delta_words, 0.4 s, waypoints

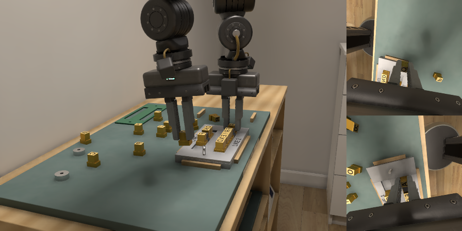R 130 253 784, 1 100 0, 93 -1 -36, 15. L 13 217 629, 11 99 -4, -93 12 36, 15. Base. Camera 307, -1 28 96, 100 3 0

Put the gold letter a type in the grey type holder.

R right 0 tipaway 0 open 15 L right 0 close 15 B500500500
